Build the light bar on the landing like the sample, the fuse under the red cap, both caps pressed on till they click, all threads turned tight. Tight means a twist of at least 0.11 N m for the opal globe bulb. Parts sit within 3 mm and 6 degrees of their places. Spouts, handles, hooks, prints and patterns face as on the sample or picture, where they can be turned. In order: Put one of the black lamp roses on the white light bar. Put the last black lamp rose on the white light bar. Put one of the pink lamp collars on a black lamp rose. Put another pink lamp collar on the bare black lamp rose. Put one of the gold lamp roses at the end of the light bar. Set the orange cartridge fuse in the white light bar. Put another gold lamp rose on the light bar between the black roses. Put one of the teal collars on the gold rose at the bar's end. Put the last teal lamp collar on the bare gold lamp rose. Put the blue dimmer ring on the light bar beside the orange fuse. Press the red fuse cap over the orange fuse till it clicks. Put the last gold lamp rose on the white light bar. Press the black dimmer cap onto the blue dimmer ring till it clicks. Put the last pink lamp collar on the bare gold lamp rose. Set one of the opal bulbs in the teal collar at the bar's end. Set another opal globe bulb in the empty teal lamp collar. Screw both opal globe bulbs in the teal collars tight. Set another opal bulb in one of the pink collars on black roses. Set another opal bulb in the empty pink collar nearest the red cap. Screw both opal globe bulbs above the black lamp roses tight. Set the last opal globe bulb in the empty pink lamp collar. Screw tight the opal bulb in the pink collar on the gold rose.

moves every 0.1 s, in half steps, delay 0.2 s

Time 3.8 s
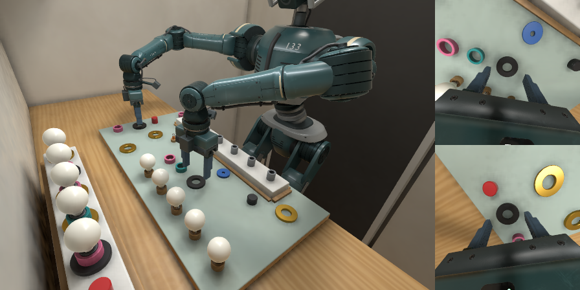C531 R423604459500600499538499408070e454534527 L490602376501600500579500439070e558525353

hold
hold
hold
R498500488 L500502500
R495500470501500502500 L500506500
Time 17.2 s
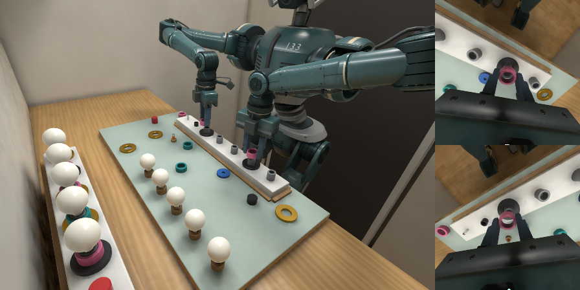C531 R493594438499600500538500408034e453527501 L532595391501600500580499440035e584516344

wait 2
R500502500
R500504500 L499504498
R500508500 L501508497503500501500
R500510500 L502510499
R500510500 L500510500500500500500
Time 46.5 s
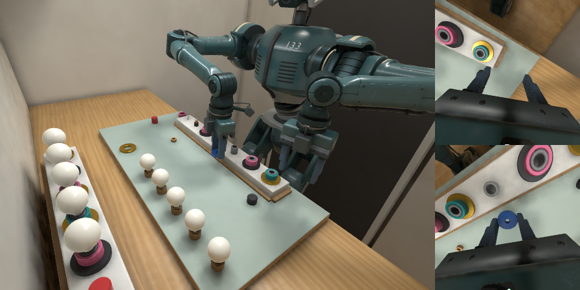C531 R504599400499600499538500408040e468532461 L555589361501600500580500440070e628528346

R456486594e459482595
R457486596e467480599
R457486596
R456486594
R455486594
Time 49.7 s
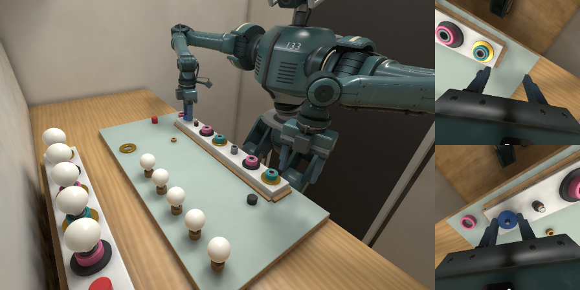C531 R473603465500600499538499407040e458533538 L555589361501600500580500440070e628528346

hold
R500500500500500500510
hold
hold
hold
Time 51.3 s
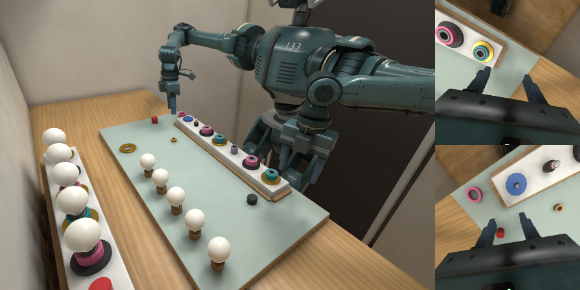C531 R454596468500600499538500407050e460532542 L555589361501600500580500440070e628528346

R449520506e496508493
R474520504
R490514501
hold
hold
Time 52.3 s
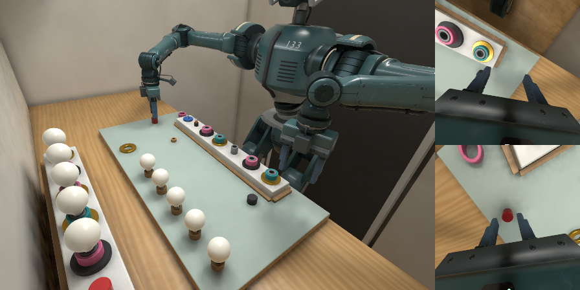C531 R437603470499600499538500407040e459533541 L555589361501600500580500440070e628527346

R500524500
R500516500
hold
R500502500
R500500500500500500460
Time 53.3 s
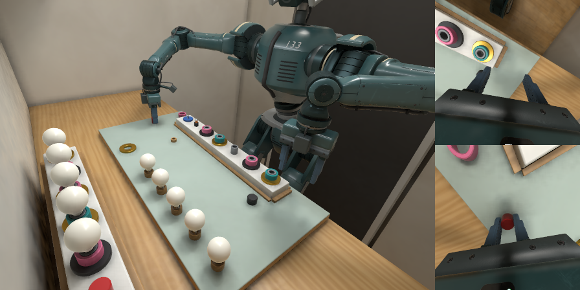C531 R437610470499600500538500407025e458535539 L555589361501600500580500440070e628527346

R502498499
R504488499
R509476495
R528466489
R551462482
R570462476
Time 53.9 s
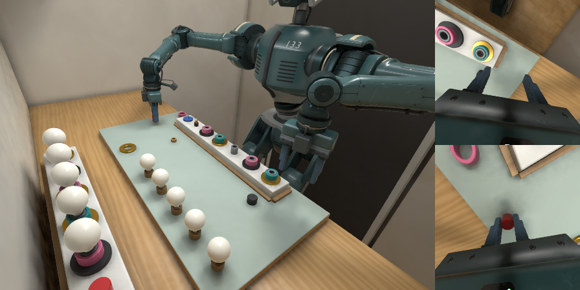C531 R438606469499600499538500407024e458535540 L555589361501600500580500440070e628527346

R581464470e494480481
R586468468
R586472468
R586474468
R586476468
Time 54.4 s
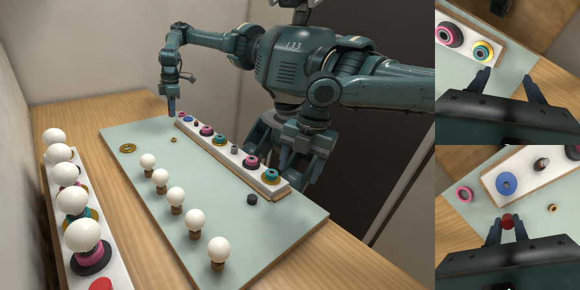C531 R459596461499600500538500407024e457531537 L555589361501600500580500440070e628528346

R581480470
R569488474
R551500482
R530508490
R513508496
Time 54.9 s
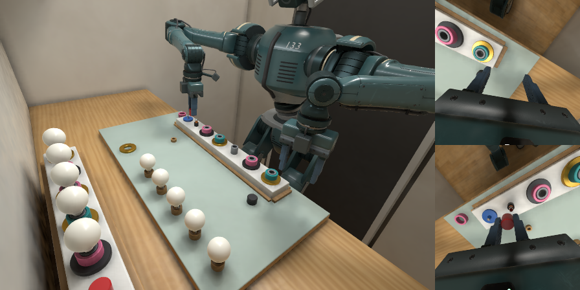C531 R481591453499600500538500407024e454528524 L555589361501600500580500440070e628528346

hold
hold
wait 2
R497502499
R497506499
R498510501
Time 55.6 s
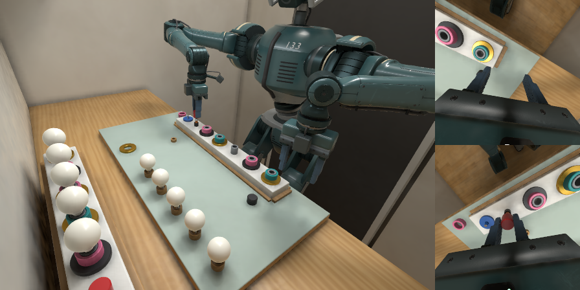C531 R483593453499600500538500407024e453528521 L555589361501600500580500440070e628528346

R500510500
R500510500e499498503
R500510500e499498503
R500510500e499500498
R500512500
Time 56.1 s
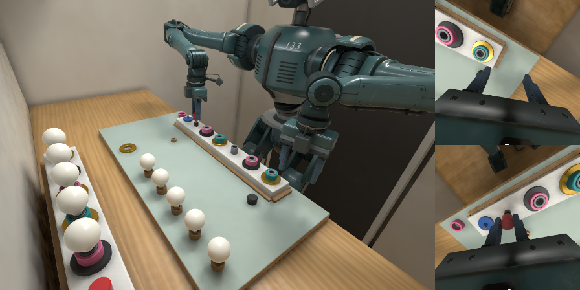C531 R483595453499600500538500407024e453529521 L555589361501600500580500440070e628528346

R500510500
R500510500
R500510500
R500510500
R500510500
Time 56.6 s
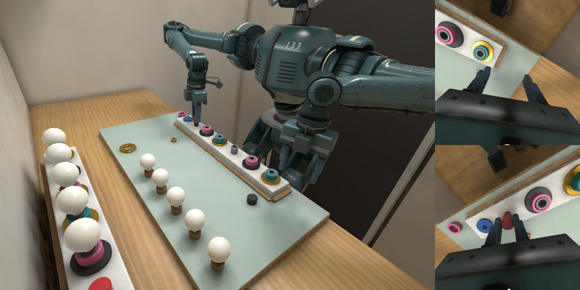C531 R483598453499600500538500407024e453529520 L555589361501600500580500440070e628528346

R500510500
R500510500
R500516500499500498500
R500520500
R500522500
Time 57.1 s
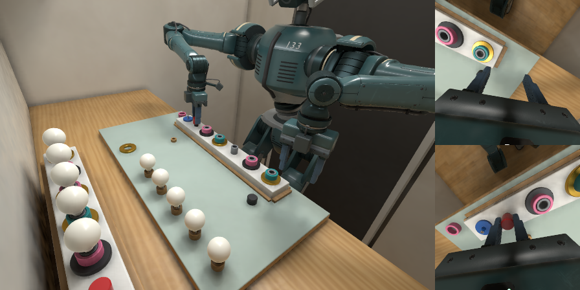C531 R483600452499600499538500407024e453530520 L555588361501600500580500440070e628528346

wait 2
R498516501
R498512501
R498508501
R498504501
R500500500
R498496501
hold
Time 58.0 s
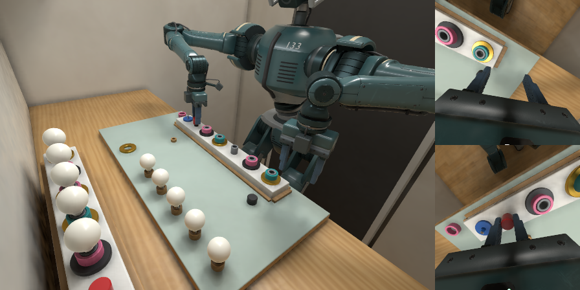C531 R483600453500600499538499408024e453531520 L555589361501600500580500440070e628528346

hold
R500500500
hold
hold
hold
R500500500500500500510
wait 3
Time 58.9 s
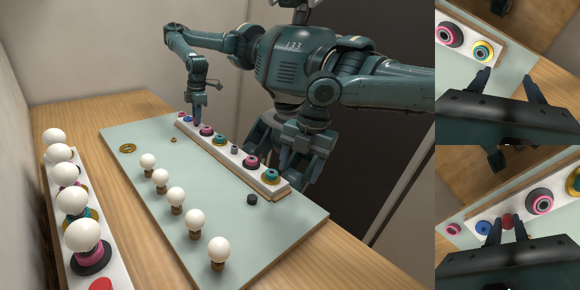C531 R483600453500600499538499407024e453531520 L555588361501600500580500440070e628528346

R500494500
R498478501
R489464493
R465462477
R442472462
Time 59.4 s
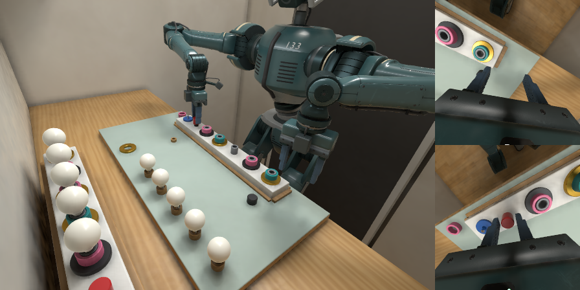C531 R483598453500600499538500407034e453530521 L555589361501600500580500440070e628528346

R423490449
R412504442502500499535
R410512441e496502453
R410516443e497506451
R410518443499500503500e499508450
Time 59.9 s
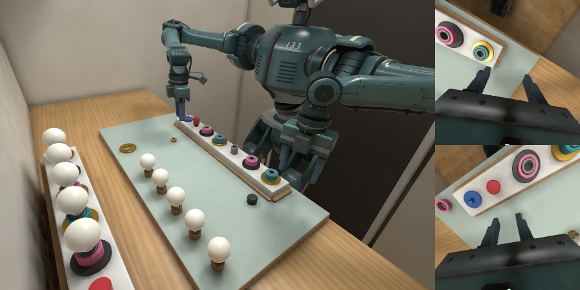C531 R466592442500600500538500407039e452528515 L555589361501600500580500440070e628528346

R410518443
R410518441
R412520442
R420524446
R431526455
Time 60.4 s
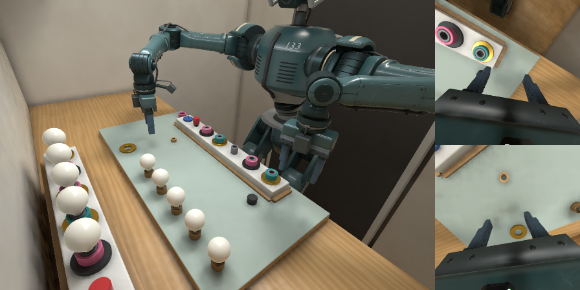C531 R442596426501600500538500407069e452531499 L555589361501600500580500440070e628528346

R454526468
R476522483
hold
R497504499
hold
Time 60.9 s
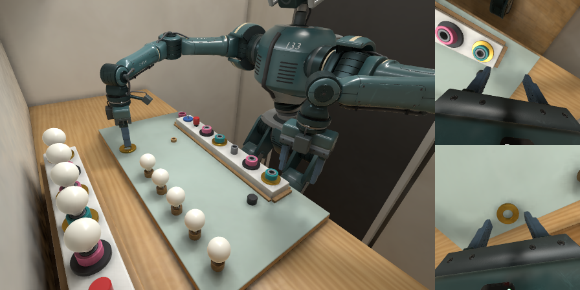C531 R426602416500600500538500407069e455537484 L555589361501600500580500440070e628528346

hold
R501512502
R501522502
R500530500
R500530500
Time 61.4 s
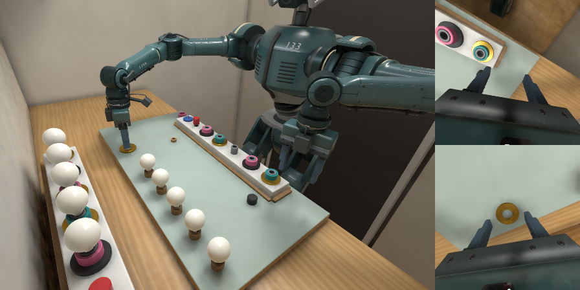C531 R426604416500600500538500407069e455537484 L555589361501600500580500440070e628528346

R502524499
R500516500
R500508500
hold
hold
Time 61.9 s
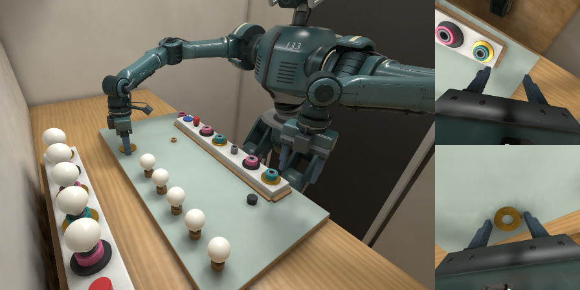C531 R426611416500600500538500407069e456541483 L555589361501600500580500440070e628528346

R500500500500500500460
R500500500500500500460
R500500500500500500460
R500500500500500500460
R500500500500500500490
R500500500500500500490
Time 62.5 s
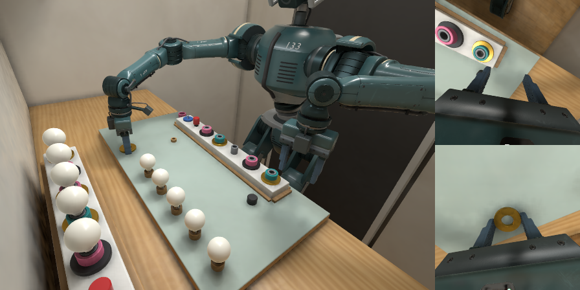C531 R426611416500600500538500407054e456541483 L555589361501600500580500440070e628528346

R502498499500500500490
R506486498
R514474498
R542468495
R572468494
R590472492
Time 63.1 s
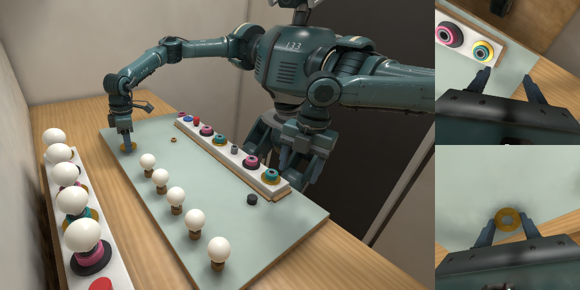C531 R428608415500600500538500407053e455540484 L555589361501600500580500440070e628528346

R600478491
R604482490e501478497
R604484490
R604486490
R604486490
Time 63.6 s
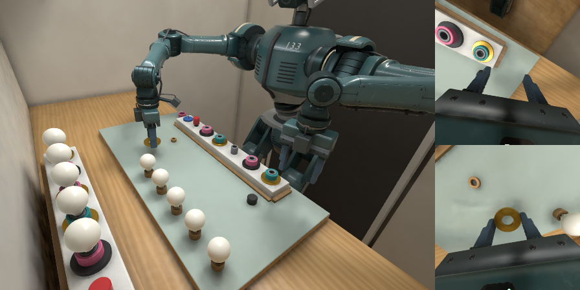C531 R449602413499600500538500407053e454533487 L555589361501600500580500440070e628528346

R602484491
R603484488
R603486488
R604486490
R602486491
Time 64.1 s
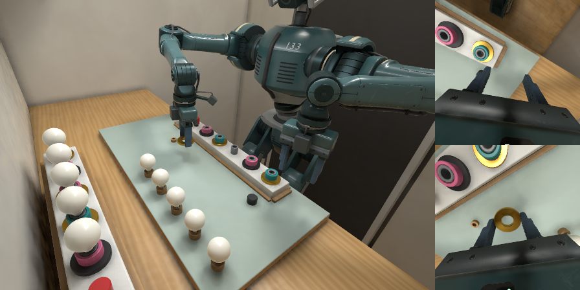C531 R481597410499600500538500407053e457530480 L555589361501600500580500440070e628528346

R602488491e532484443
R598492490
R589498490
R563506494
R537512497
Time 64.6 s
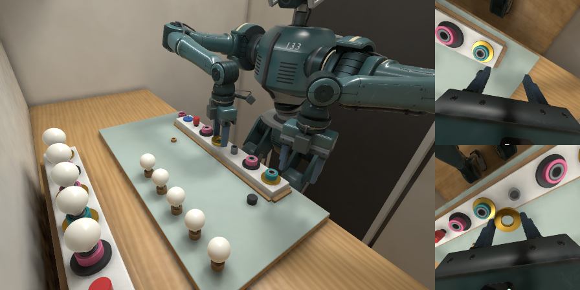C531 R506594408499600500538500407053e464527467 L555589361501600500580500440070e628528346

R516508499
hold
R500500500
hold
hold
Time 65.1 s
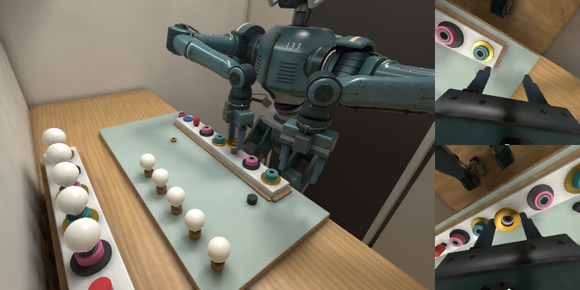C531 R519596407500600500538500407053e468528461 L555589361501600500580500440070e628528346

R499502498
R499506498498500501500
R499508498
R500510500
R500510500
R500510500
R500512500
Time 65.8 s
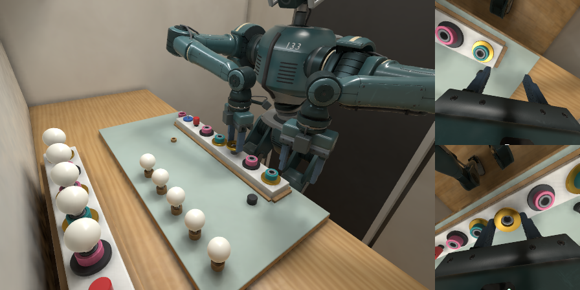C531 R519598406500600499538499407053e468529461 L555589361501600500580500440070e628528346

R500512500
R500510500
R500510500
R500512500
R500512500
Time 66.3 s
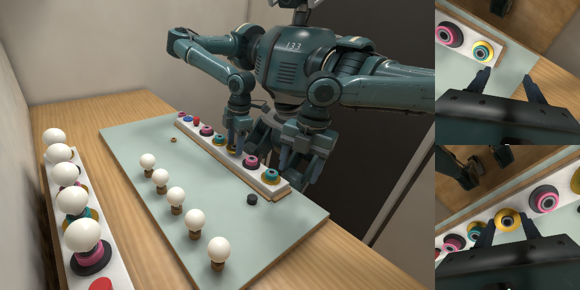C531 R519601406500600499538499407053e468530460 L555589361501600500580500440070e628528346

R500510500
R500510500
hold
hold
hold
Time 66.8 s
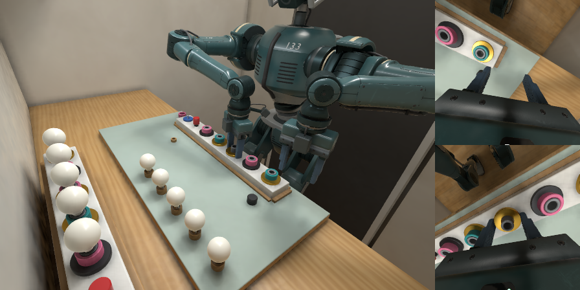C531 R519604406500600499538499407053e468532460 L555589361501600500580500440070e628528346

R500500500500498500511
hold
hold
hold
R500494500 L500496500500500500490
R500482500 L500488500
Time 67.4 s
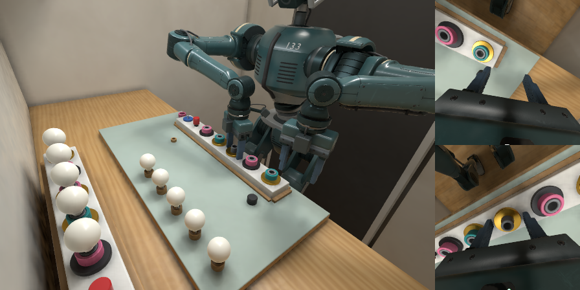C531 R519604406500600499539499408064e469532460 L555589361501600500580500440070e628528346

R500460500 L500476500
R500436500 L500464500
R500422500 L500464500
R500418500 L500472500
R499430498503500501496 L500484500
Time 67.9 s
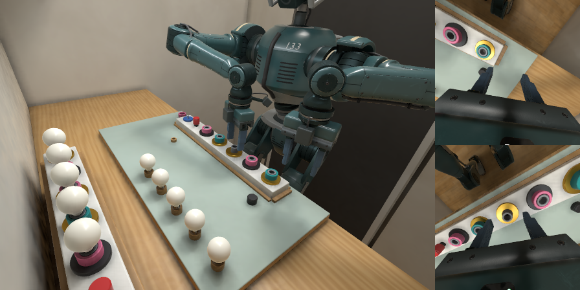C531 R519593406500600499539499408064e468528461 L555582361501600500580500440060e628527346

R499452498
R500474500
R500490500
hold
R500500500
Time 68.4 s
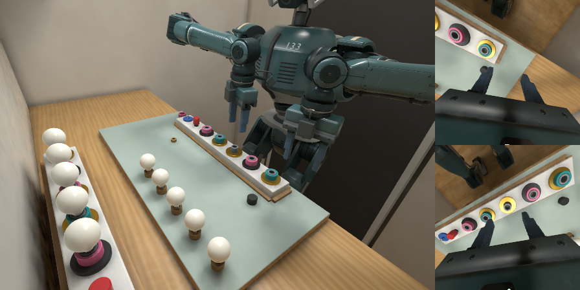C531 R519579406499600500539500408060e469520462 L555579361501600500580500440060e628526346

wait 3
B500502500
B500507500
B500514500
B500521500
B500527500
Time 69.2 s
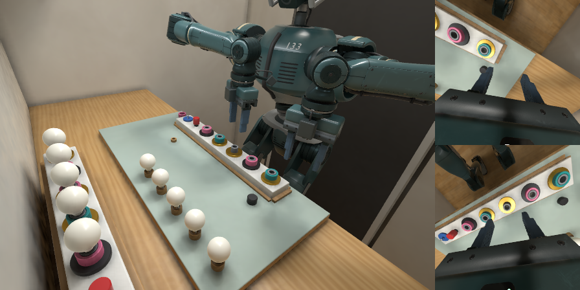C531 R519579406499600500539500408060e470520461 L556579360501600500580499440060e629526345

B500531500
B500532500
B500532500
B500530500
B500527500
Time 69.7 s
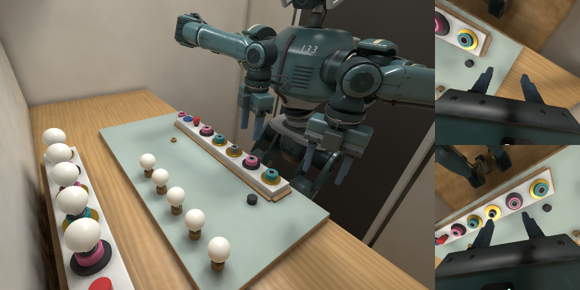C531 R527579395499600500539500408060e479520450 L564580350501600500580500440060e638526334

B500522500
B500515500
B500508500
hold
hold
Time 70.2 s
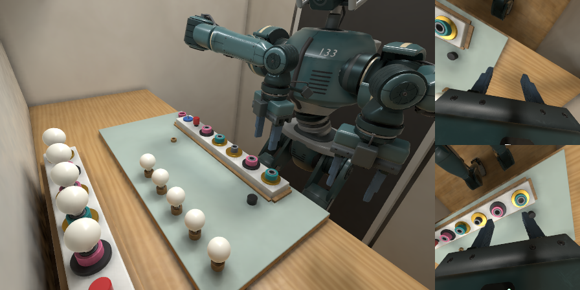C531 R537579383499600500539501408060e487520439 L573580338501600501580500440060e646526323

hold
hold
hold
R497508490500500500482 L493496490500490500500
R493518479499500498500 L480490477500480500500
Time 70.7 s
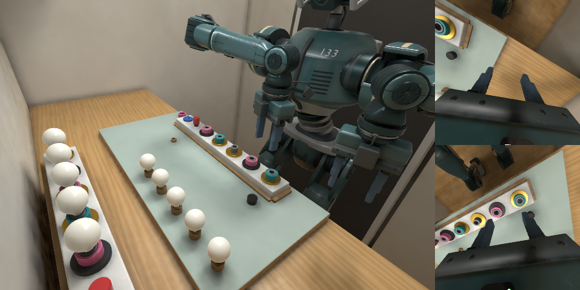C531 R537579383499600500539500408060e487520438 L573580337501600500580500440060e646526323

R488534462 L466484458500474500500
R483548447 L453478444500470500500
R479558435 L443474432500468500500
R476562432 L439472427500466500500e443472491
R478562438 L441476428500468500500e441472494
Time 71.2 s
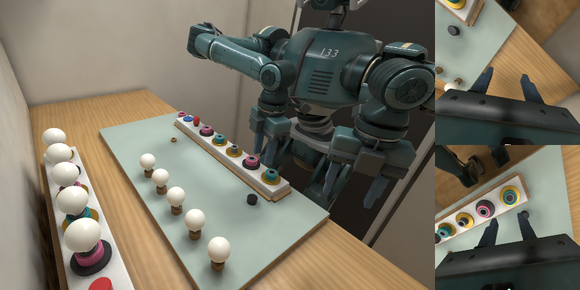C531 R534588373500600500539500408042e489524434 L565575327501600501591500459060e640524321

R483560447 L446482435498470501500
R488546464 L463498455498472501500
R495530483 L479508473498476501500
R498514494 L492508488
hold
